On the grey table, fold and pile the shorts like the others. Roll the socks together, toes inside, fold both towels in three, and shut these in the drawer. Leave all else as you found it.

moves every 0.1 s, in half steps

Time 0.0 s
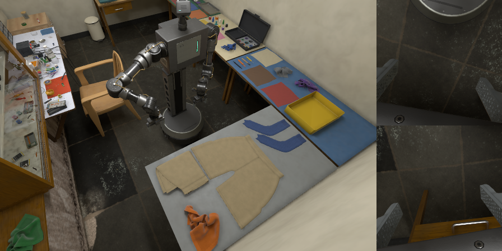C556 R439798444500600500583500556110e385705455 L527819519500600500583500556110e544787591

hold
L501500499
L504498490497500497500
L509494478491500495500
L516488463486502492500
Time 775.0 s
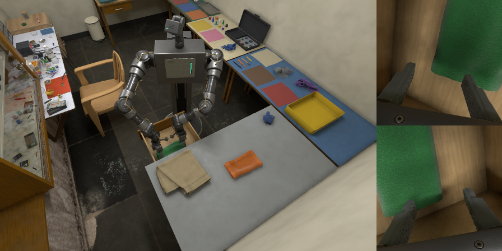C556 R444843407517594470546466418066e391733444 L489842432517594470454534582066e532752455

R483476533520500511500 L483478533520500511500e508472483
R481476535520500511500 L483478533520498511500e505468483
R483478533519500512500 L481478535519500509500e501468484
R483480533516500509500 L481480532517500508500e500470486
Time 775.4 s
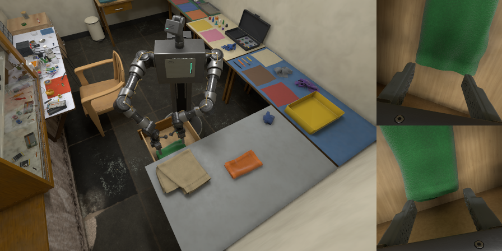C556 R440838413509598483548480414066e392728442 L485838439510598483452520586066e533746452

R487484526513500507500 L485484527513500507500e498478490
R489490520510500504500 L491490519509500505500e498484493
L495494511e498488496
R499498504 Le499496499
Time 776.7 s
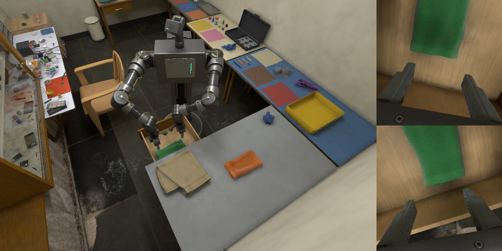C556 R439820417502600495539495408066e392713440 L484818442503600496451505587066e536722444

R501436501510522504500 L513428501510498504500e531432488
R501446501506526503500 L525436496506496503500e532432489
R501452501503530500500 L545442499501494501500e549440491
R501456501501530501500 L564446499501492501500
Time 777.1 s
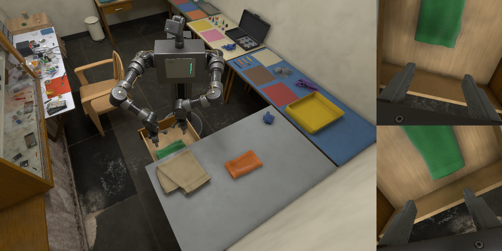C556 R439808417500600500522500402066e392706439 L489805442500600500448500586066e543710442

R501460501501530501500 L585452500500494500500
R504462501500528500500 L599456500500494500500e592450504
R504466501500528500500 L608460502501494499500e598442510
R504470501500530500500 L611466505501492499500e602450517
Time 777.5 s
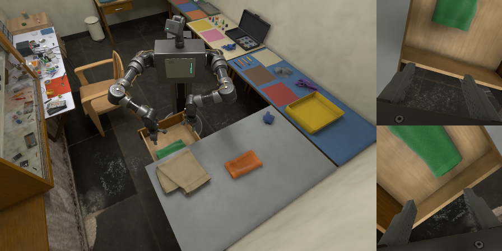C556 R439800417500600500502500400066e391702440 L507795442500600500445500583066e562700443

R503476503500530500500 L609474509501492499500e605468522
R503478503500528500500 L606480509500492500500e603478528
R503482503500524500500 L599488511500494500500
R503484503500522500500 L594492511500492500500
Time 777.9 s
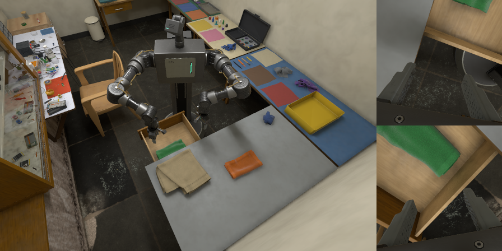C556 R440796418500600500482500402066e390700440 L529791445500600500440500580066e583695448

R503486500500520500500 L590494516501492499500
R503488500500518500500 L588496517501492499500
R503488500500516500500 L590496518500492500500
R503488503500516500500 L593496521500490500500
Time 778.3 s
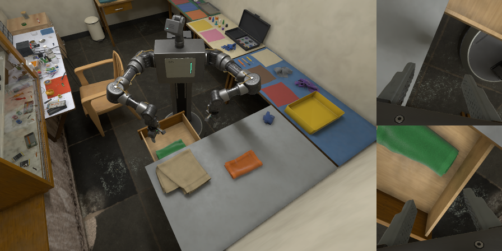C556 R440793418500600500469500405066e390699440 L547790448500600500436500577066e600694457

R503488503500518500500 L594496523500490500500e584494562
R503490500500518500500 L593496524500490500500
R503490500500516500500e503490500 L593496524501492499500
R503490500500516500500e506482500 L593496524501492499500
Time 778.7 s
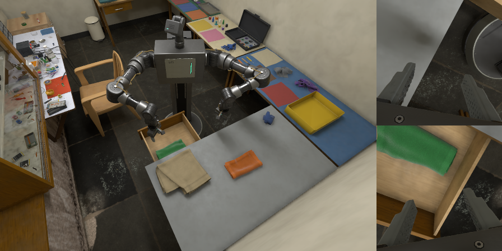C556 R441791418500600500458500409066e390698440 L565789453500600500431500572066e617694471

R503490500500518500500e506480500 L594498525501492499500
R503492500500518500500e506484500 L596498527500490500500
R503492500500516500500 L594498525500490500500
R501494501500516500500 L593500527500492500500
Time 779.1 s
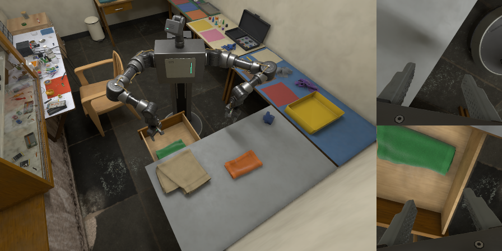C556 R442789418500600500447500415066e391695440 L585789458500600501426499568066e631695489

R501494501500518500500 L593498524499492499500
R503494500500518500500 L593498524499490499500
R503494500500518500500 L594498523501490499500
R503494500500518500500 L594500523501492499500
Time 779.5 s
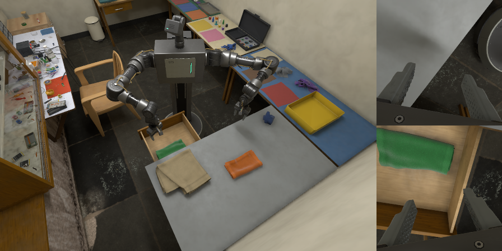C556 R442788418500600500439500421066e391695440 L601789463500600500423500564066e639699507

R503496500500518500500 L595500521500492500500
R503496500500516500500 L593500518500490500500
R503496500500516500500 L594500517499490499500
R501496499500514500500 L592502516500490497500
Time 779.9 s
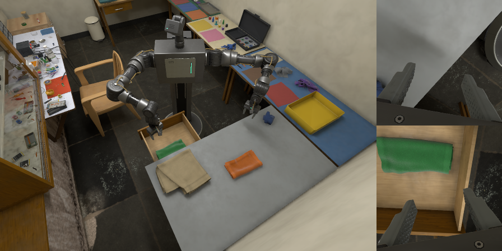C556 R443787418500600500430500429066e391695440 L620789467499600500419499559066e643703521

R501496499500514500500e506492500 L594504514501492499500
R503496500500514500500 L594506511501492499500
R503496500500514500500e508484500 L594508511499490499500
R503498500500514500500 L594510511499490499500
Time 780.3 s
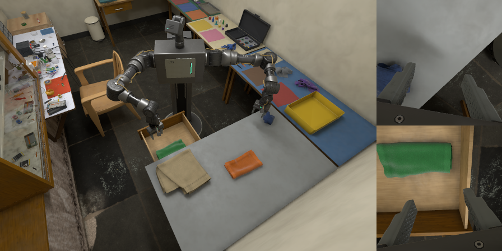C556 R443787418500600500422500437066e392693440 L641790470499600501415499553066e644705528

R504496498500514500500 L594512511499490499500
R503498500500514500500 L592514507501490499500
R501498499500514500500 L594516506501490499500
R501500499500514500500 L592516504500492497500
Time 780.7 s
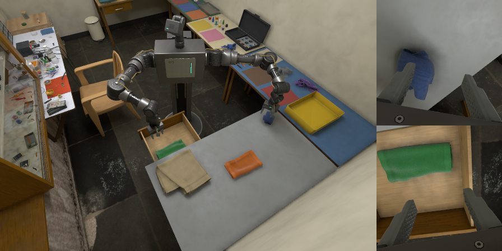C556 R444786418500600500416500446066e393693440 L660793472499600501412499547066e644706527

R503500497500510500500 L575514505499494499500
R503498500500508500500 L555508503499494499500
L530504500
R500500500
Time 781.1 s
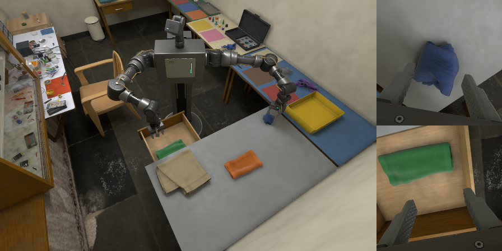C556 R444786417500600500413500451066e393693440 L672795473499600500410499543066e643706523

hold
hold
hold
hold
L502506504500500500540
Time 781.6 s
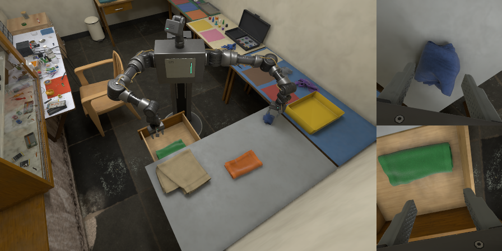C556 R444786417500600500413500451066e393693440 L672795473500600500410500543066e643706523

L500512508501500499540
L502522513501500499538
L502530516500502500500
L503534517
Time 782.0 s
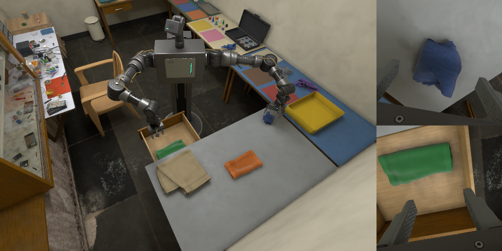C556 R444786417500600500413500451066e393693440 L673799475500600501410500543110e643707524

L505534515
L505534513
L505534510
L504536507
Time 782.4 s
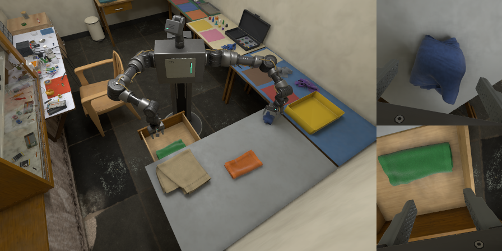C556 R444786417500600500413500451066e393693440 L674806478500600500410500544110e643709523

L503536506
L500536503
L500536500
L500536500
